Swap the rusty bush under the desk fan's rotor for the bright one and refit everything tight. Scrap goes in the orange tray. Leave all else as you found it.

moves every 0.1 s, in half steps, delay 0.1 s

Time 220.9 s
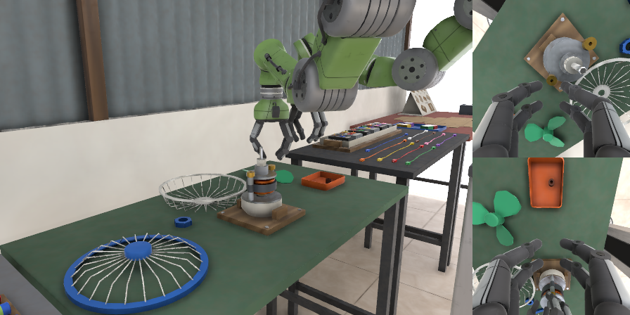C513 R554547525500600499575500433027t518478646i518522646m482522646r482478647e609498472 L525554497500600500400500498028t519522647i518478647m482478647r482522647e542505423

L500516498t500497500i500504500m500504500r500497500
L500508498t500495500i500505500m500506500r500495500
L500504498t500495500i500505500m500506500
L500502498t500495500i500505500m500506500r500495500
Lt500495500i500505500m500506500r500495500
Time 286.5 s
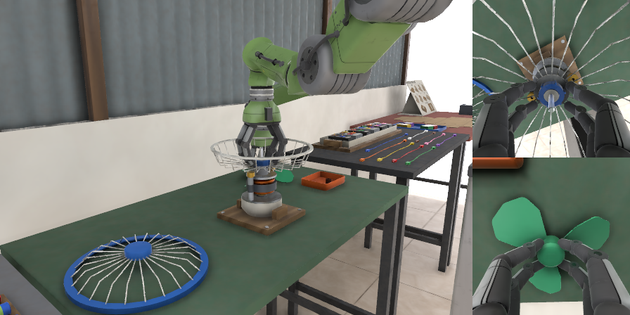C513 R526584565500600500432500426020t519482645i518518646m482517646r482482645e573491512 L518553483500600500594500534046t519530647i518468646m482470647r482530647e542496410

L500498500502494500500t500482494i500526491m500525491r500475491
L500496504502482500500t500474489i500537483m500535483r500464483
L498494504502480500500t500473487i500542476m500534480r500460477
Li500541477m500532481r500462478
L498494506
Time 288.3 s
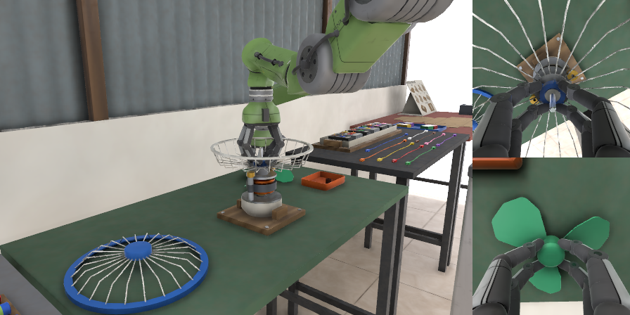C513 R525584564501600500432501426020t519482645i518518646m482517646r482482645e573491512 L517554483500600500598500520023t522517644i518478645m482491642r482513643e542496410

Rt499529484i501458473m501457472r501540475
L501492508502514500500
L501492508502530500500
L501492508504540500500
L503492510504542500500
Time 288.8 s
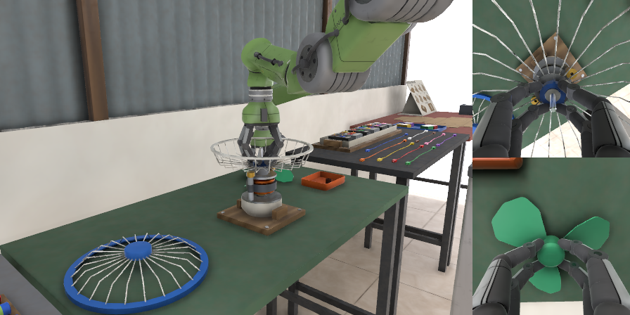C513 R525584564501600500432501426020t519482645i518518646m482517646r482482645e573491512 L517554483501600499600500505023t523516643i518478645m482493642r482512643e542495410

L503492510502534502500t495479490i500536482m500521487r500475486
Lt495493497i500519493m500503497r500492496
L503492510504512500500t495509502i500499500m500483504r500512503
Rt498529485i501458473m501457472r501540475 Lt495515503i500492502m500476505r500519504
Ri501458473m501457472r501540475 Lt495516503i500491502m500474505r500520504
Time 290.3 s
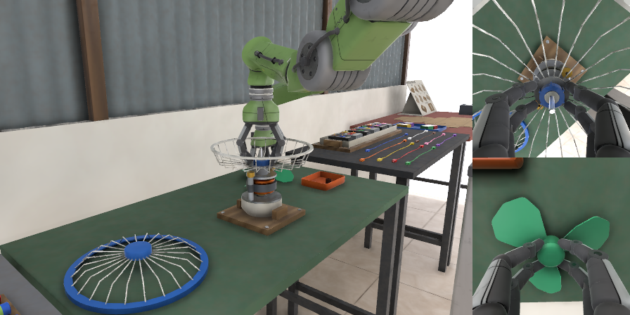C513 R526584565501600500432500426020t519482645i518518646m482517646r482482645e573491512 L518553484500600501599500490045t518530647i518470647m482470646r482530647e542494411

R499440486i501449460m501448459r501550462 L500448496
R500416470i501449459m501448458r501550461 L500446496m500499500
R499404460i501449460m501448458r501550461 L489450487500482500500t500506500i500494500m500494500r500506500
R497402458 L473462476498458500500t500507500i500493500m500493500r500507500
R495402458 L460476469498440500500m500494500
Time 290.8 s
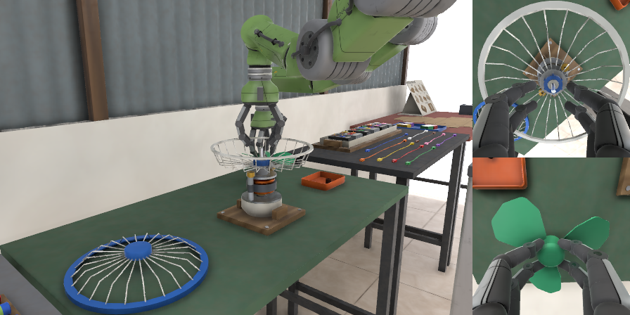C513 R525565559500600501432500426019t519482645i518518645m482517646r482482645e579496504 L516540483500600501600500500050t518533647i518467647m482468647r482533647e542490410

R495402460 L454490467500432500500
R495402460 L452498465500428500500
R495402458 L452500463500426500500
R495416448 L454500463500428500500
R494440433 L454500465500428500500
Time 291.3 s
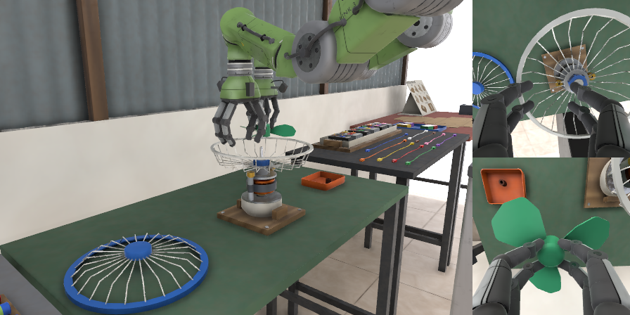C513 R524539548500600501432501427019t519482645i518518645m482517646r482482645e580493497 L503538474500600501579499561058t518537647i518463647m482463647r482537647e540491408

R493464415 L454500465500428500500
R490482401 L454498463498428500500
R491492395i501449460m501448458r501550461 L456500461498428500500
R491496395i501449460m501448458r501550461 L456500461500428500500
R491496395i501449460m501448458r501550461 L458500461500428500500
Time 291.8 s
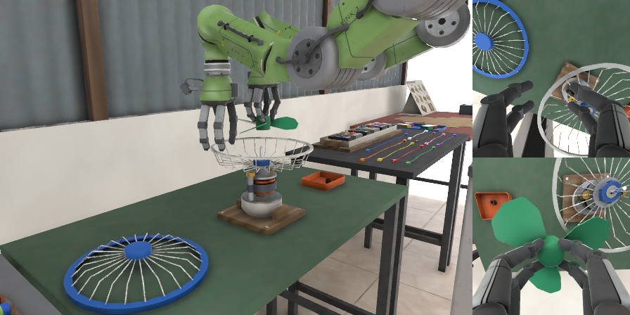C513 R522532523500600501432501426019t519482645i518518645m482517646r482482645e584492486 L491538464501600501523499597058t518537647i518463647m482463647r482537647e538494406

R491494393i501449460m501448458r501550461 L460502461500428500500
R491494393i501449460m501448458r501550461 L461512459498428502500
R493496395i501449460m501448458r501550461 L461522459498428500500
R492496399i501449460m501448458r501550461 L461528459500428500500
R492498405i501449460m501448458r501550461 L461530459500428500500
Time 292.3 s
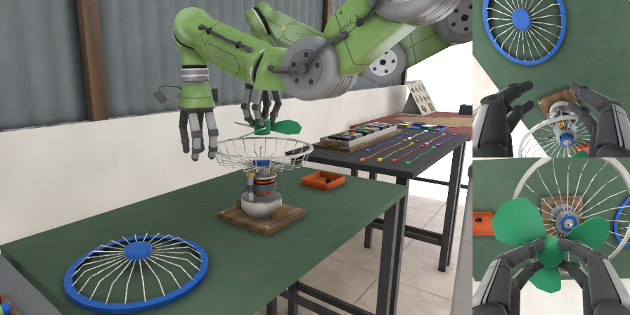C513 R519531495500600501432501426019t519482645i518518645m482517646r482482645e588494475 L479542453501600501456500590058t518537647i518463647m482463647r482537647e536497404

R494504431i501449460m501448458r501550461 L463532460500428502500
R498512470i501449460m501448458r501550461 L463530460500428502500
R502512494i501449460m501448458r501550461 L465530458498428500500
R502508500i501449460m501448458r501550461 L465530456498428500500
R502504500i501449460m501448458r501550461 L467530456500428500500
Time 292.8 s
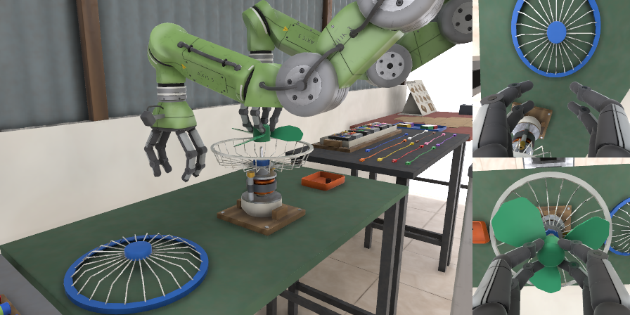C513 R518533484501600500432501426019t519482645i518518645m482517646r482482645e589496471 L468550442501600501409500542058t518537647i518463647m482463647r482537647e533503403

Ri501449460m501448458r501550461 L469530454500428500500
Ri501449460m501448457r502550461 L469528454500428500500
Ri501449460m501448457r502550461 L469528452500428502500
Ri502449460m501448457r502550461 L469530454498428502500
Ri502449460m501448457r502550461 L469530454498428500500
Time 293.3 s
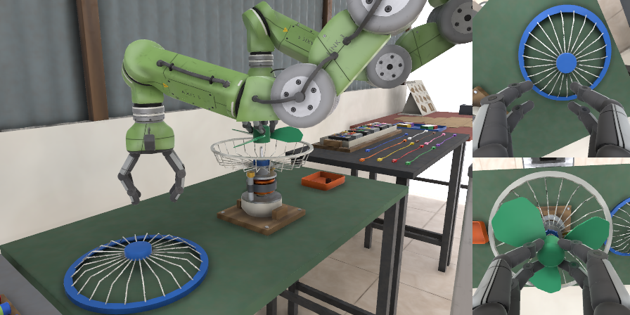C513 R518533483501600500432500426019t519482645i518518645m482517646r482482645e589497471 L459559429500600501403501476058t518537647i518463647m482463647r482537647e530507401

Ri502449460m501448457r502550461 L469528456500430500500
Ri502449460m502448457r502550461 L471530458500432500500
Ri502449460m502448457r502550461 L478526469500450502500
Ri502449460m502448457r502550461 L491520485500476502500
Ri502449460m502448457r502550461 L500516496500492500500
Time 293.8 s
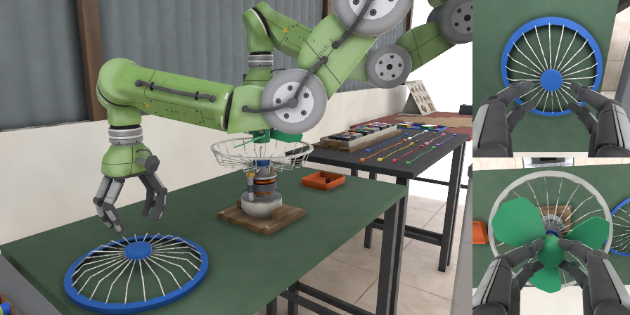C513 R517533483501600500432501426019t519482645i518518645m482517646r482482645e589497471 L451567419500600501431501428058t518537647i518463647m482463647r482537647e526509399

Ri502449460m502448457r502550461 L502508500
Ri502449460m502448457r502550461 L504504500
Ri502449460m502448457r502550461 L504500500498500502500
Ri502449460m502448457r502550461
Ri502449460m502448457r502550461
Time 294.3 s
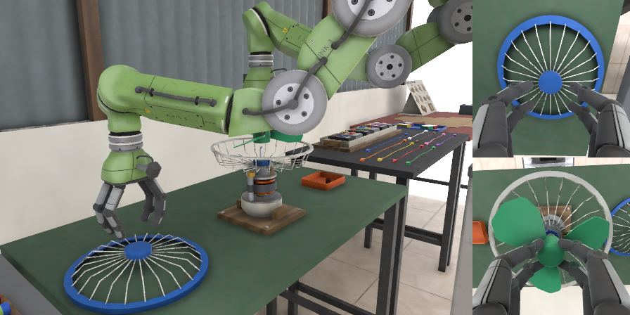C513 R518533484501600500432501426019t519482645i518518645m482517646r482482645e589497471 L451569419500600500432500427058t518537647i518463647m482463647r482537647e526510399

Ri502449460m502448457r502550461
Ri502449460m502448457r502550461
Ri502449460m502448457r502550461
R504498502i502449460m502448457r502550461 L504498502
Ri502449460m502448457r502550461
Ri502449460m502448457r502550461
Ri502449460m502448457r502550461
Ri502449460m502448457r502550461
R504502500t498536478i502449460m502448457r502550461 L504502498
R504512500500500502500i502449460m502448457r502550461 L506522496
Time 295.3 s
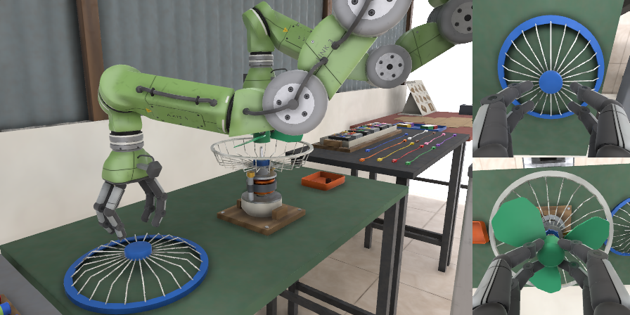C513 R518533484501600500432501426019t519482645i518518645m482517646r482482645e589497471 L451569419500600500432500427058t518537647i518463647m482463647r482537647e526510399

R504522502502500506500i502449460m502448457r502550461e512516499 L510540497500498500500
R502522500i502449460m502448457r502550461 L508542499
R502514500i502449460m502448457r502550461 L504536500t500497500i500503500m500503500r500497500
R502504500i502449460m502448457r502550461 L502524500t500495500i500505500m500505500r500495500
Ri502449460m502448457r502550461 L502514500t500495500i500505500m500505500r500495500
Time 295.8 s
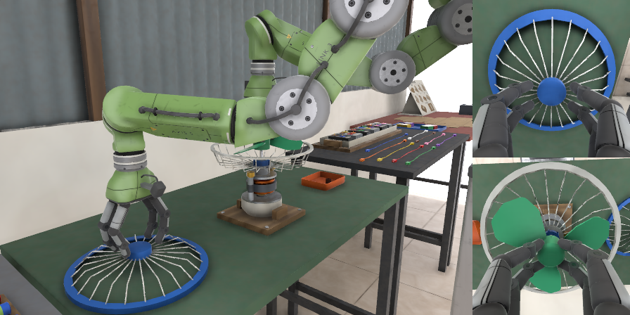C513 R518538484498600501432499426019t519482645i518518645m482517646r482482645e591500471 L453579419500600500433500426056t518536647i518464647m482464647r482536647e527512399

Ri502449460m502448457r502550461 L502506500t500495500i500505500m500505500r500495500
Ri502449460m502448457r502550461 Lt500495500i500505500m500505500r500495500
Ri502449460m502448457r502550461 Lt500495500i500505500m500505500r500495500
Ri502449460m502448457r502550461 Lt500495500i500505500m500505500r500495500
Ri502449460m502448457r502550461 Lt500495500i500505500m500505500r500495500
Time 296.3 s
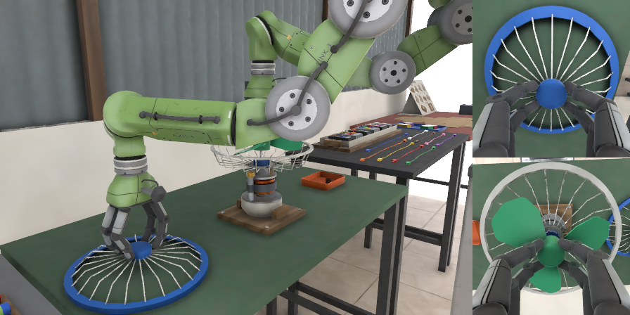C513 R518538484498600501432499426019t519482645i518518645m482517646r482482645e591500471 L453580419500600500433500426041t518528647i518471647m482472647r482529647e527512399

Ri502449460m502448457r502550461 Lt501500500i500505500m500505500r500495500
Ri502449460m502448457r502550461 Li500506500m500505500r500495500
Ri502449460m502448457r502550461 Li500502500m500500499r500498500
Ri502449460m502448457r502550461 Lt500480493i500526490m500525490r500474490
Ri502449460m502448457r502550461 Lt499464483i500546474m500545474r500454474
Ri502449460m502448457r502550461 Lt499457474i500555459m500555460r500444459
Ri502449460m502448457r502550461 Lt499458476i500554461r500446461
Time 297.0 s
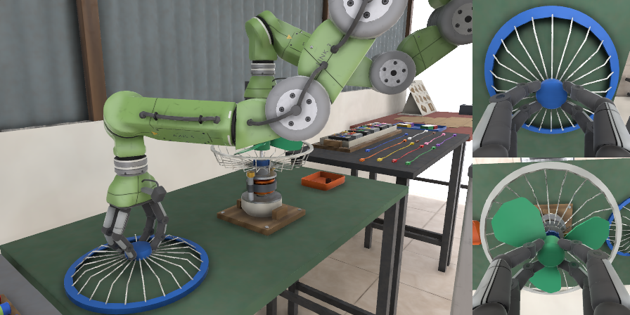C513 R518538484498600501432499426019t519482645i518518645m482517646r482482645e591500471 L453580419500600500433500426033t519524646i518476646m482477646r482524646e527512399

R504508500i502449460m502448457r502550461 Lt499459476
R504520500i502449460m502448457r502550461 Lr500447462
R502526500i502449460m502448457r502550461 Lm500553461
R502524500i502449460m502448457r502550461
R502518500i502449460m502448457r502550461
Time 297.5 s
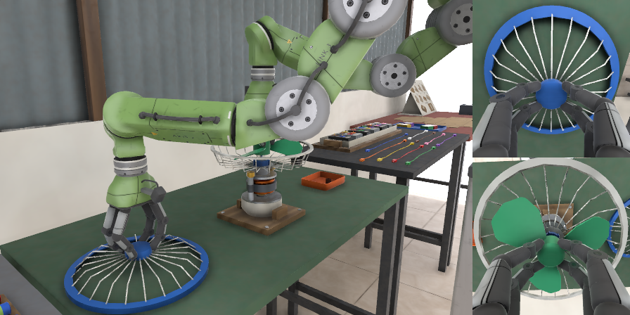C513 R518542484498600501432499426019t519482645i518518645m482517646r482482645e592502471 L453581419500600500433500426031t519523645i518476646m482478645r482523646e527512399

R504518500i502449460m502448457r502550461
R506524500i502449461m502448457r502550461
R506530500t499537476m500449459r500550462
R506532500
hold
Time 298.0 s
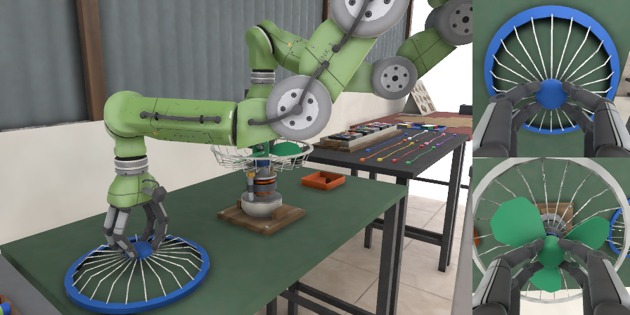C513 R517543484497600501432499426019t519483645i518518645m482517646r482482645e591503471 L453580419500600500433500426031t519523645i518476646m482478645r482523646e527512399

hold
R508516501t499527485i500460476m500459475r500539477 L500480502
R508504501t500509497i500486496m500486495r500513496 L502458506
R506500500t500499500i500500501m500501500r500499500 L511434519
Rt500499500i500501500r500499500 L524414532
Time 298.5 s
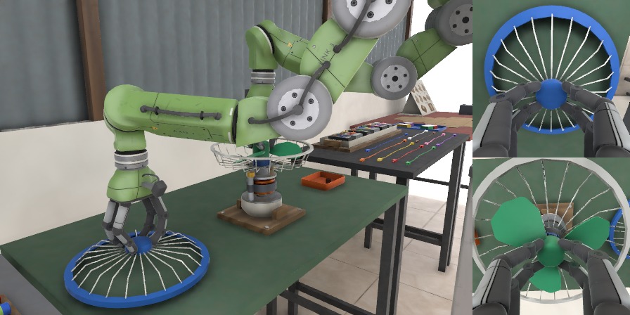C513 R517543484497600501432499426020t520482645i518518646m482518646r482482645e592503471 L453576419500600500433500426031t519523645i518476646m482478645r482523646e527512399

R506502500t500499500i500501500m500502500r500499500 L534406538
Rt500499500i500501500m500502500r500499500 L536406538
Rt499494500i500507500m500508500r500494500 L531406540
Rt499486501i500514500m500514500r500487500 L529408542
Rt499487501i500516500m500514500r500487500e500502500 L529410542e497456512
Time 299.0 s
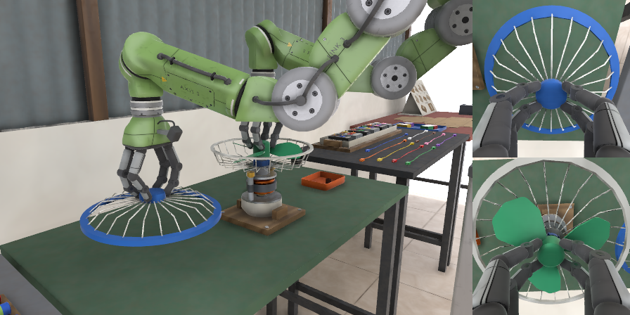C513 R518543484498600501432499426027t520478645i518521646m482522646r482478646e592503471 L460552429499600500433500426031t519523645i518476646m482478645r482523646e530508401

R502496500t499493501i500515501m500507500r500493501 L531410540
R502478500t499497501i500512501m500501500 L533412542
R508460505i500501501 L539420549
R522458525t500501500i500496500 L554444560
R539468553i500494500 L568474568
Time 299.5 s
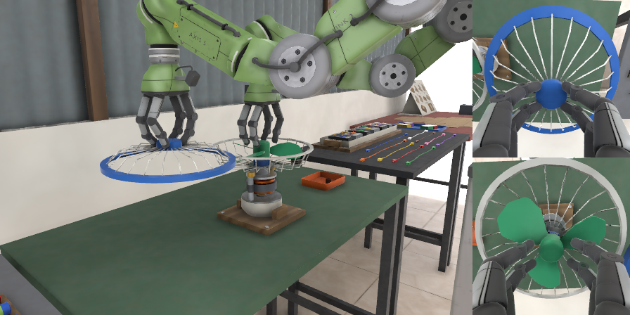C513 R518539484498600501432499426057t518466647i518539646m482533646r482466647e591501471 L468529440499600500433500426031t519523645i518476646m482478645r482523646e531495404

R551480573 L573490573
R557488584 L575492573
R558492588 L578494571502500498500
R559492586 L576492569
R559494586 L578494563
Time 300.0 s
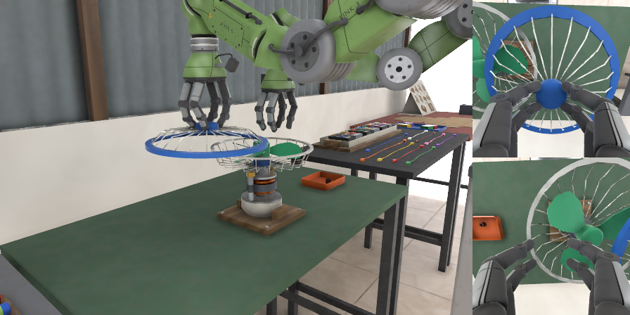C513 R531534504497600500432498426050t518467646i518533646m482533646r482467647e598498474 L487525460499600500433500426031t519523645i518476646m482478645r482523646e536491407

R561494586 L582492559
R561492586 L584492560
R559492584 L584494558
R559492584 L579496553
R555492580 L569498547
